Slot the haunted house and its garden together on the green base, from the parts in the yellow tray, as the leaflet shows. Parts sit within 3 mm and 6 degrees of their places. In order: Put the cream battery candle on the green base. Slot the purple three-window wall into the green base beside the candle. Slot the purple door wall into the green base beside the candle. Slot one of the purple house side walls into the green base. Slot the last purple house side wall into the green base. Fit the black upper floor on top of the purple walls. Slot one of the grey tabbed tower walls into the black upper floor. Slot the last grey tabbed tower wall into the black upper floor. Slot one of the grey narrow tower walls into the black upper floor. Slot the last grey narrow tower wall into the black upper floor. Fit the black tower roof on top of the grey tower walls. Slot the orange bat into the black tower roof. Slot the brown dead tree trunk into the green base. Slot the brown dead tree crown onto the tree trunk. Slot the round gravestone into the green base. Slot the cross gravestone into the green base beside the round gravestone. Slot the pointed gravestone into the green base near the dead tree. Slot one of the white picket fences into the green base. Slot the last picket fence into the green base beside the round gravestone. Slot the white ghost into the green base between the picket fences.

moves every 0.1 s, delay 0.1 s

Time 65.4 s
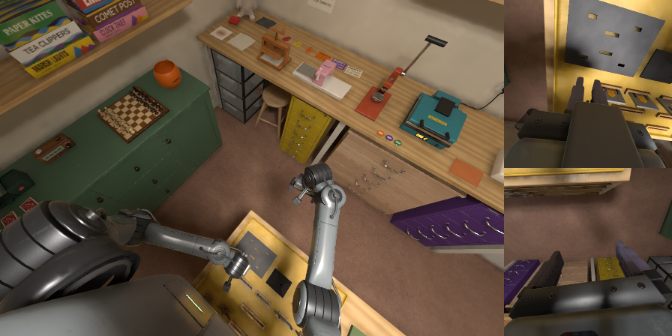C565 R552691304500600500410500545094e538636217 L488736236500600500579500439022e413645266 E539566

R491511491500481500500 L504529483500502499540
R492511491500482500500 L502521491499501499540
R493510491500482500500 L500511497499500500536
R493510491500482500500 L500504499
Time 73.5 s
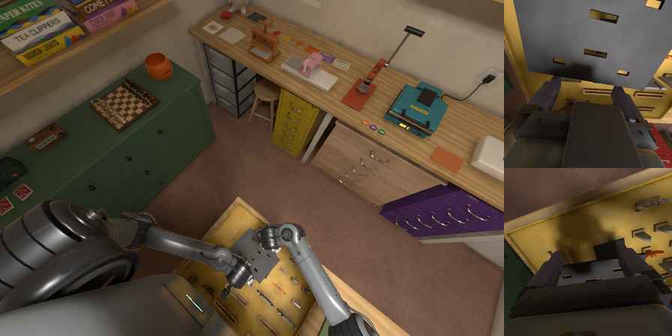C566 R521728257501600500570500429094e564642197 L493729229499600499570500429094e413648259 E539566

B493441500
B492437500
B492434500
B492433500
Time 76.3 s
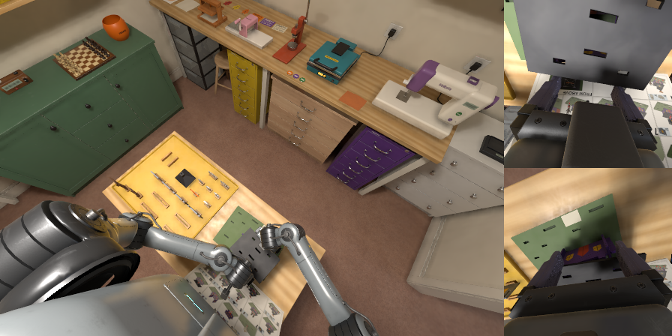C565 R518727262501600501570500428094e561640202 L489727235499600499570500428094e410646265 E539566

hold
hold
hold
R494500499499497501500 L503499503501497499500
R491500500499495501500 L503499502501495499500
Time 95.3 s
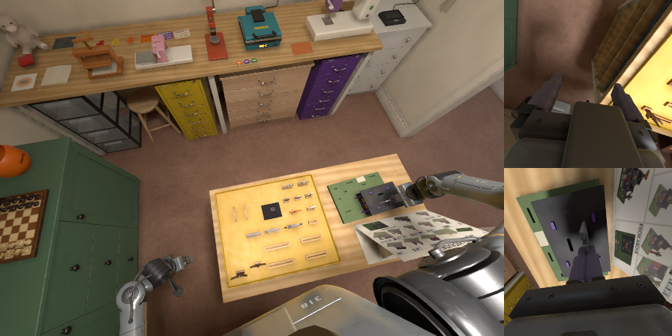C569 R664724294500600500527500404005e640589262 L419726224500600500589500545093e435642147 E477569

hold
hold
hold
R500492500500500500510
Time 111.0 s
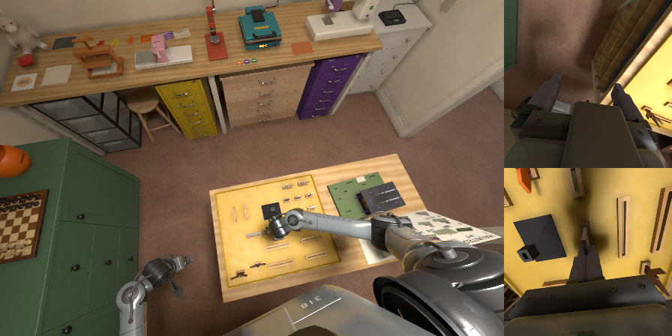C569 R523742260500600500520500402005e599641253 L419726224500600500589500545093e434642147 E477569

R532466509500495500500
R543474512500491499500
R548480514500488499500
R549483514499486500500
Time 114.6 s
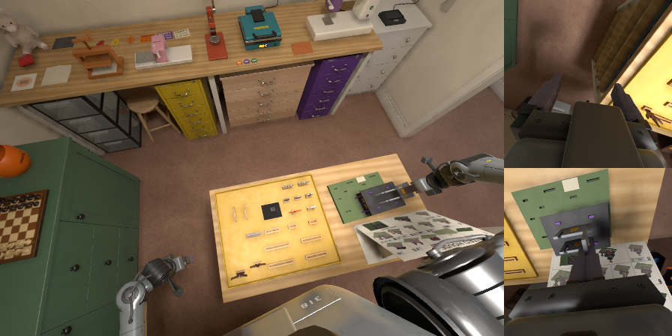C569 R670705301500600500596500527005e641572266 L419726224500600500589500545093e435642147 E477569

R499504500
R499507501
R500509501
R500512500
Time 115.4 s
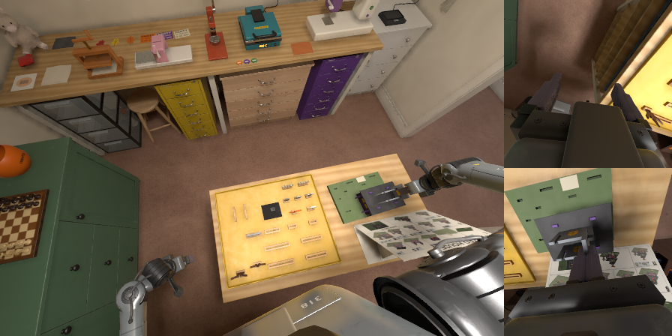C569 R670713301500600500596500527005e641581265 L419726224500600500589500545093e435642147 E477569

R500511499
R500511500
R500513500
R500514500
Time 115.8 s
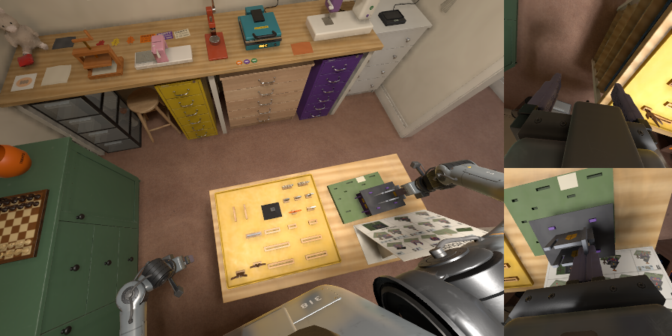C569 R670719301500600500596500527005e639590264 L419726224500600500589500545093e435642147 E477569

R500513500
R500510500
R500507500
R500504500
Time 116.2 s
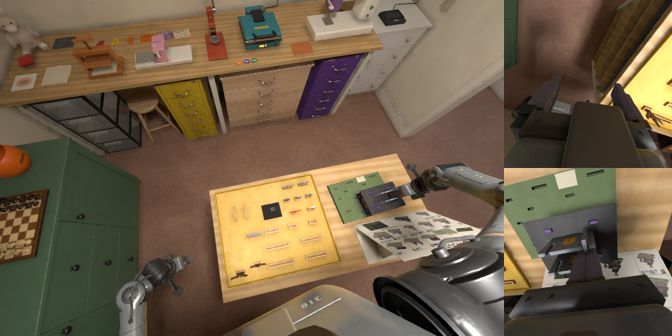C569 R670724301500600500596500527005e637595263 L419726224500600500589500545093e435642147 E477569

hold
hold
R500501500500500500513
hold
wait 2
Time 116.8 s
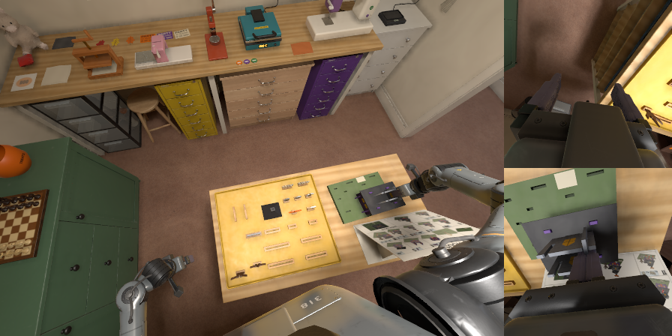C569 R670724301500600500596500527005e637596263 L419726224500600500589500545093e435642147 E477569

hold
hold
R501492500500500500510
R500478500
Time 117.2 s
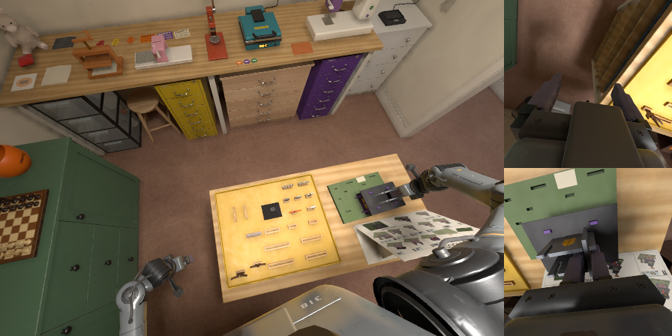C569 R670723301500600500596500527028e637594263 L419726224500600500589500545093e435642147 E477569

R492468499500501500500
R476467495500503500500
R460476489500505501500
R451488486500508501500
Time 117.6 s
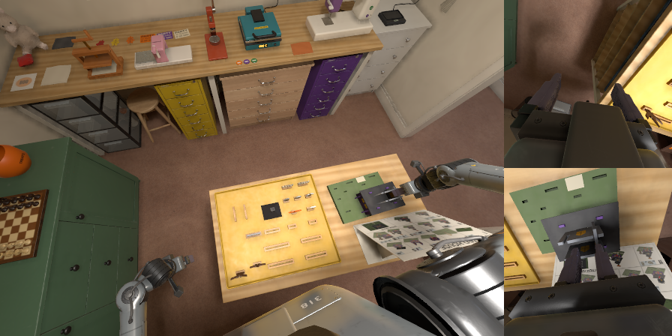C569 R663711299501600500597499524028e641579265 L419726224500600500589500545093e435642147 E477569

R447498485499511501500
R447503485499513500500
R448506486500514500500
R447508486500514501500
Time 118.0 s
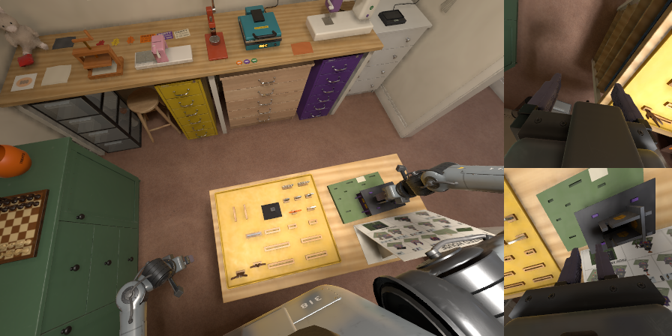C569 R640710293501600500600499507028e641569267 L419726224500600500589500545093e435642147 E477569

R447509486500515501500
R448509486500516500500
R448509486500516500500
R447509487500516500500
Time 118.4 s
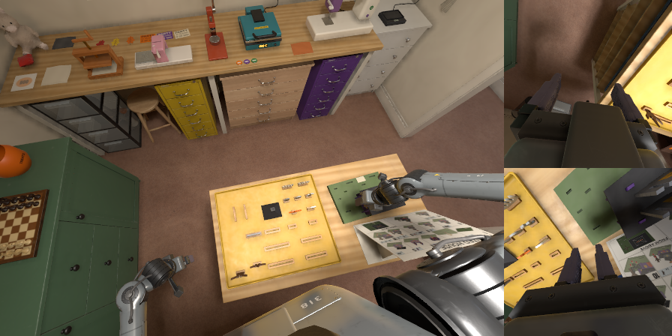C569 R617714286500600500599500483028e641574266 L419726224500600500589500545093e435642147 E477569

R448509487500517500500
R448509486500517500500
R448508486500517500500
R448508486500518500500
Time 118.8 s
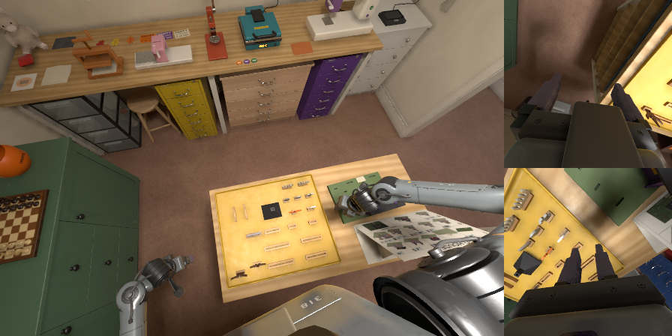C569 R591718280500600500589500455028e639591262 L419726224500600500589500545093e435642147 E477569

R448509486500518500500
R447509486500518500500
R447509486500517500500
R448509486500517500500
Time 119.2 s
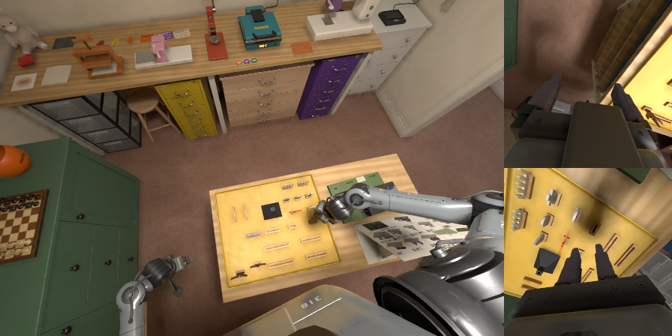C569 R568722274500600500574500433028e631611258 L419726224500600500589500545093e435642147 E477569

R448509486500517500500
R448509486500517500500
R448508486500516500500
R448509486500516500500
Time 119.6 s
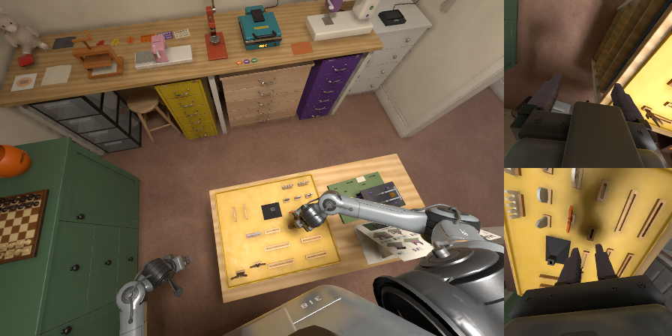C569 R545726268500600500554500416028e617629253 L419726224500600500589500545093e435642147 E477569

R448509486500515500500
R448509486500514500500
R448510486500513500500
R449511486500512500500
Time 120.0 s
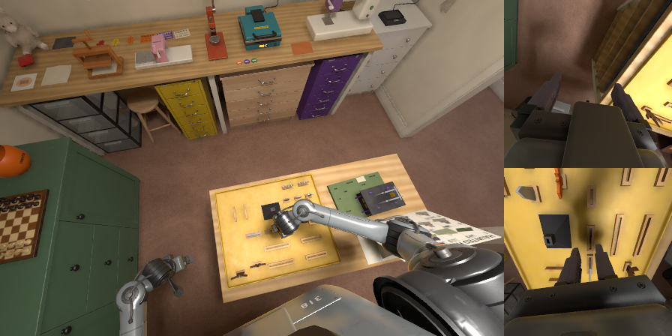C569 R522730261501600500534500406028e598643247 L419726224500600500589500545093e435642147 E477569

R450513487500511501500
R453516487500509501500
R462518490500507500500
R475519494
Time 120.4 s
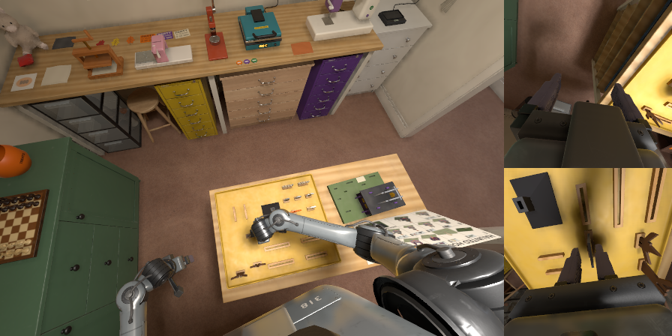C569 R501737256500600500520500402028e581648246 L419726224500600500589500545093e435642147 E477569

R488515497
hold
R500501500
hold
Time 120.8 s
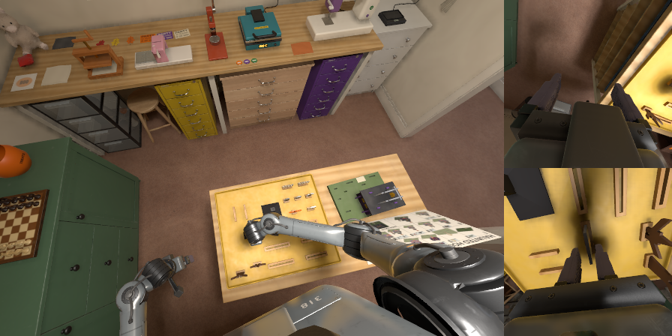C569 R498741255500600500520500402028e577649248 L419726224500600500589500545093e435642147 E477569

hold
R499509499
R499518499
R499519499
R500515499
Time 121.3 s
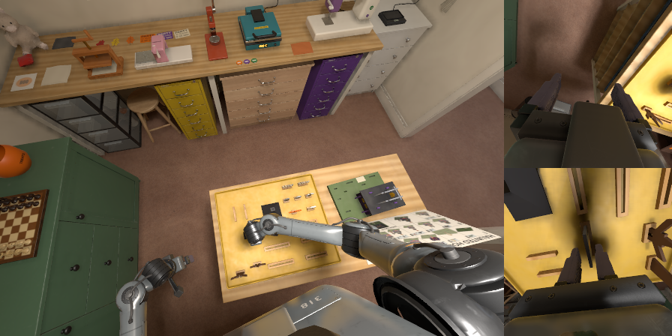C569 R498746255500600500520500402028e574649249 L419726224500600500589500545093e435642147 E477569

R500509500
hold
hold
R500500499500500500472
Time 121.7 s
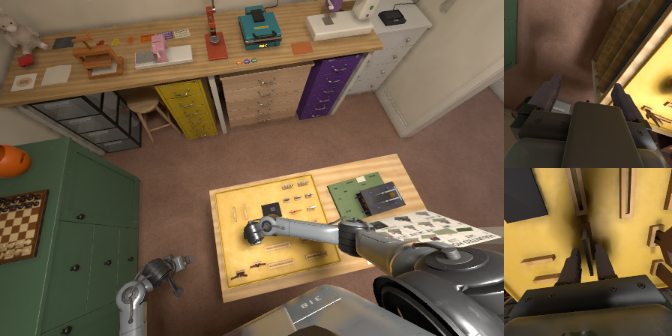C569 R498749255500600500520500402028e573649250 L419726224500600500589500545093e435642147 E477569

hold
hold
hold
hold
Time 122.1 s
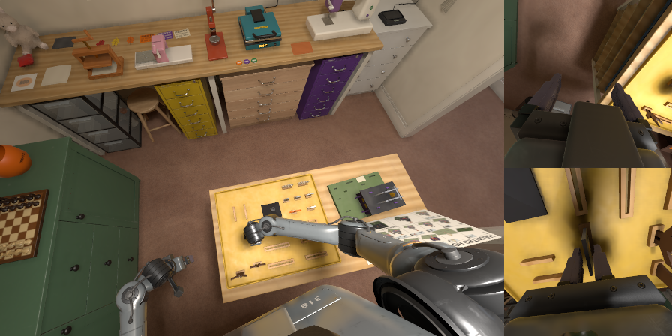C569 R498749255500600500520500402008e573649250 L419726224500600500589500545093e435642147 E477569

hold
hold
hold
R500488500
R502476500
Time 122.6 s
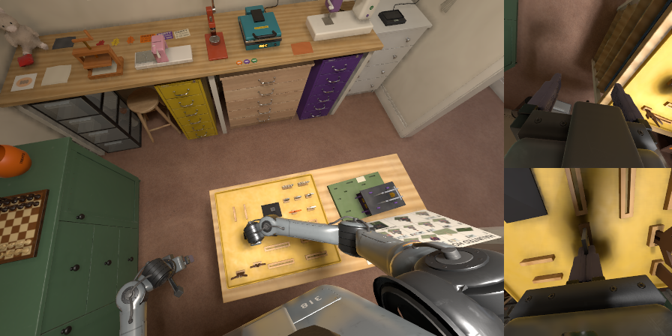C569 R498749255500600500520500402005e573649250 L419726224500600500589500545093e435642147 E477569

R514472504500498500500
R528475508500496500500
R542480512500493500500e538489502
R549484513500490500500e542485507
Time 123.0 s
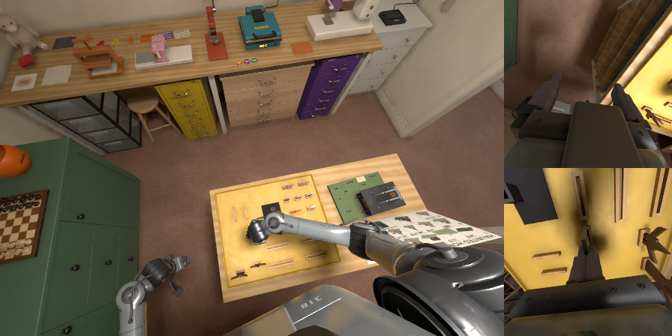C569 R506737257500600500524500403005e588646248 L419726224500600500589500545093e435642147 E477569

R551486514500488500500
R551487514500486499500
R551487514500485499500
R551487513500485500500
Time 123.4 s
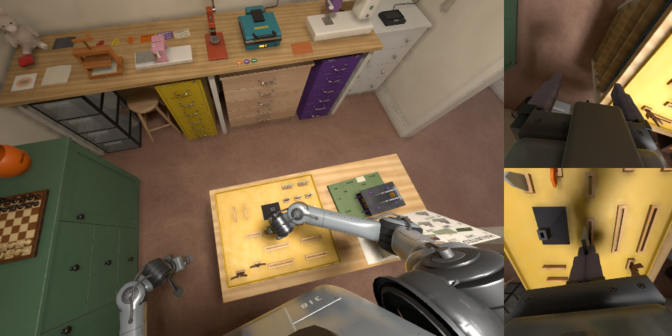C569 R525732262500600500540500408005e602640252 L419727224500600500589500545093e434642147 E477569

R552487513500484500500
R551487514500483500500
R550487514499482500500
R550487513499482500500
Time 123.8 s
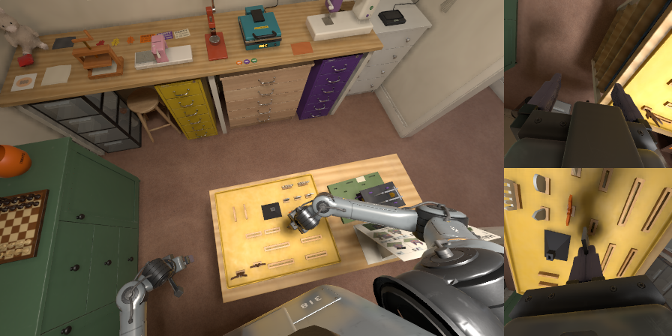C569 R548726268500600501561501421005e619625258 L419727224500600500589500545093e434642147 E477569

R551486513500482500500
R550486513500482500500
R549487514500482500500
R550487514500482500500
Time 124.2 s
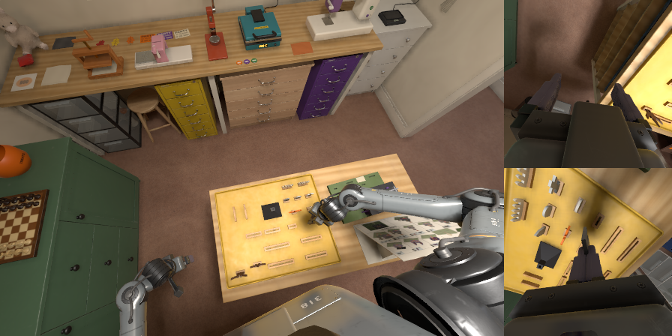C569 R570720274500600500581500441005e632606262 L419727224500600500589500545093e434642147 E477569

R550487513500482500500
R550486514500481500500
R550486513500482500500
R551487513501482500500
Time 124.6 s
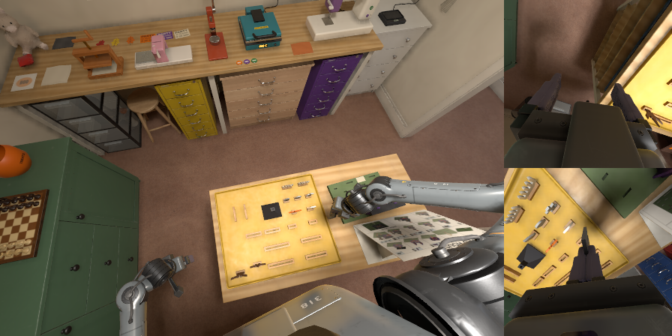C569 R592714280500600500594500466005e639586265 L419727224500600500589500545093e434642147 E477569

R551487513500482500500
R550486514500483500500
R550486514500484500500
R551487513500485500500
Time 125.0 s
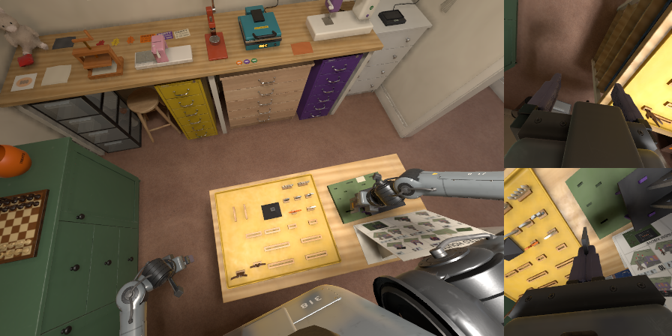C569 R617707287500600500600500496005e641567268 L419726224500600500589500545093e434642147 E477569

R551488514500486500500
R551489513500486500500
R550492513500487500500
R548495513500489500500
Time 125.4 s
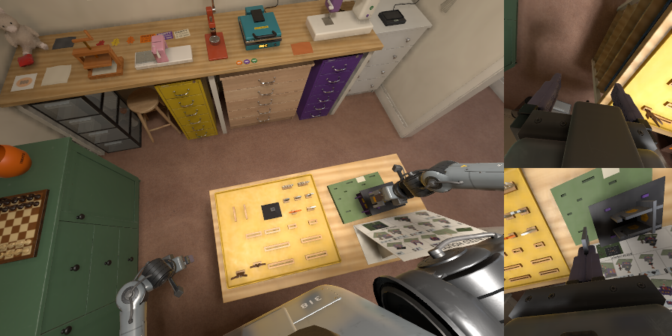C569 R637702292500600500599500515005e640561268 L419727224500600500589500545093e434642147 E477569

R539502510500493500500
R528508507
R514508503501499499500
R504505501
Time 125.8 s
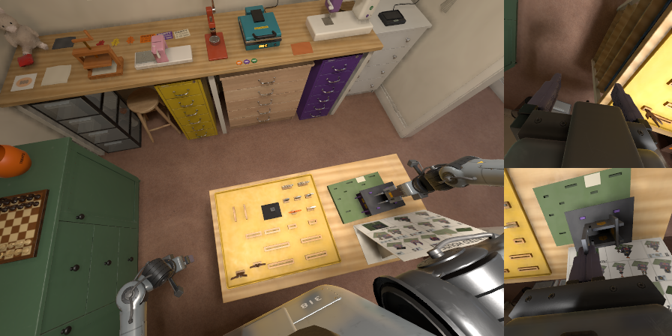C569 R655703297500600500597500526005e640565268 L419727224500600500589500545093e434642147 E477569

hold
hold
hold
R500502500
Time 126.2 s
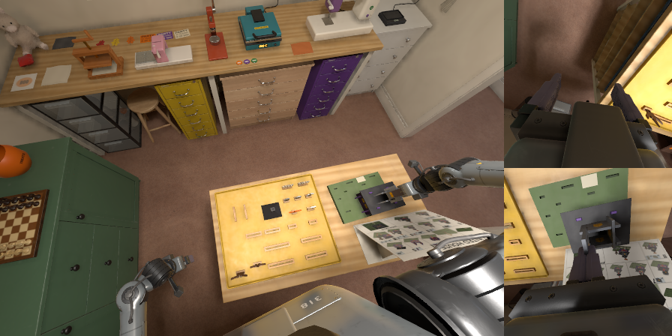C569 R656704297500600501596499527005e641565268 L419727224500600500589500545093e434642147 E477569

R500505500499499500500
R500508500
R499510500
R500512500
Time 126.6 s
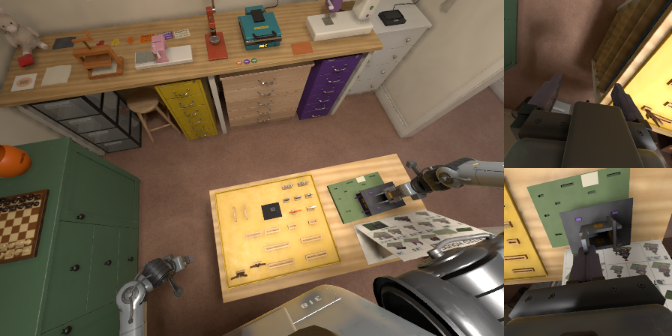C569 R655707297500600500596500528005e641569267 L419727224500600500589500545093e434642147 E477569

R500514500
R500515500
R500515500
R500513500
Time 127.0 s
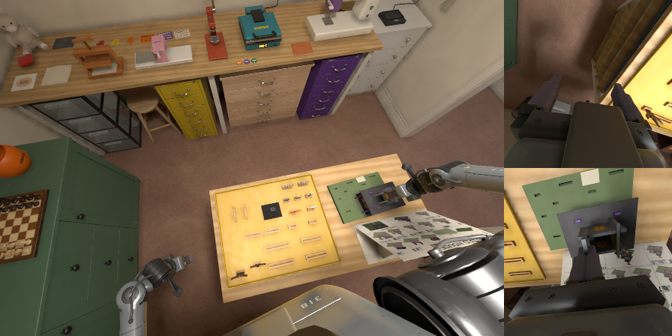C569 R656713297500600500596500527005e641574266 L419726224500600500589500545093e434642147 E477569

R500511500501500500500
R500511500
R500513500
R500514501
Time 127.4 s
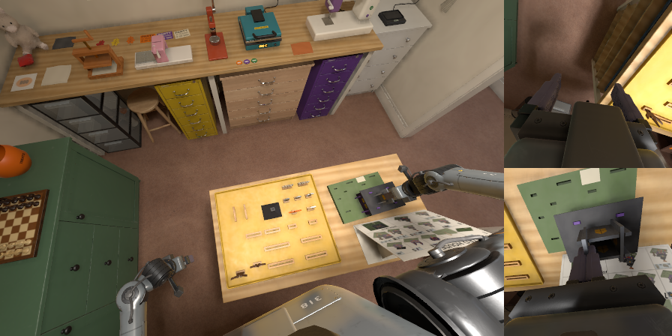C569 R655719297500600500596500528005e640582264 L419727224500600500589500545093e434642147 E477569

R500513500
R500510500
R500507500
hold
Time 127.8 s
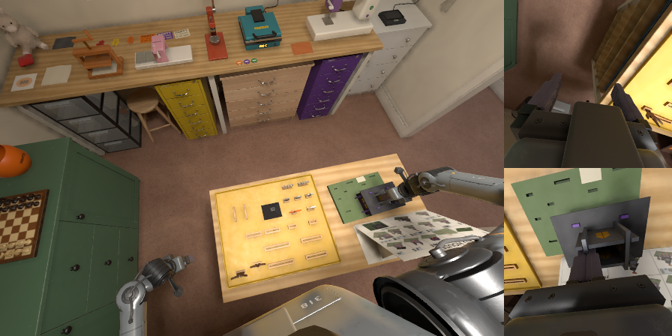C569 R656724297500600500596500527005e640587263 L419726224500600500589500545093e434642147 E477569

R500501500
hold
hold
R500500500
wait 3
R500500500500500500513
hold
hold
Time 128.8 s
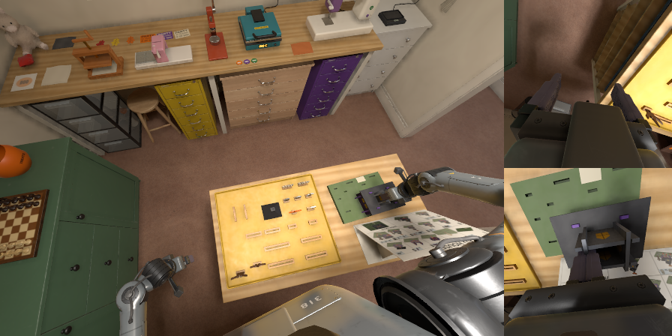C569 R656724297500600500596500527005e640587263 L419726224500600500589500545093e434642147 E477569

hold
hold
hold
R500495500
R499483500
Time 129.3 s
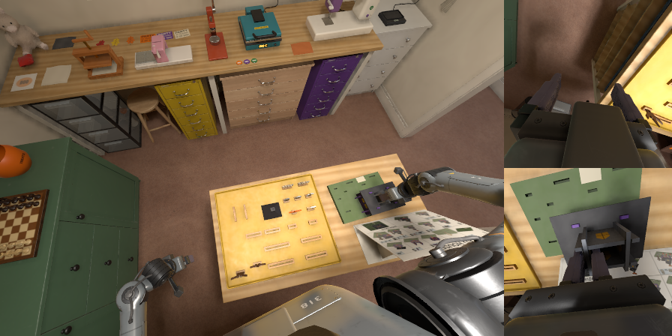C569 R655724297500600500596500527018e640586264 L419726224500600500589500545093e434642147 E477569

R492476500500501500500
R475478498500505500500
R458486496499509501522
R450495495499513501500
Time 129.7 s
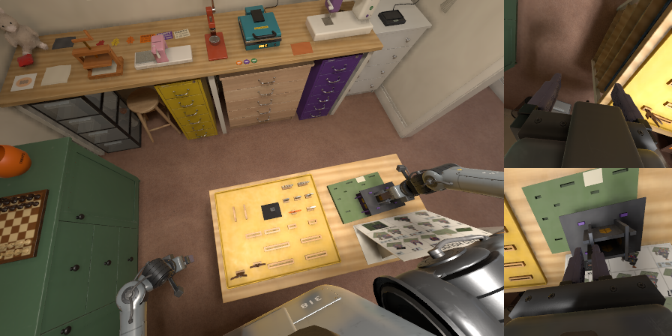C569 R648715296500600500597500522018e641575266 L419727224500600500589500545093e434642147 E477569

R449502496500515500500
R449506496500517500500
R450507496500518500500
R453507496500518500500
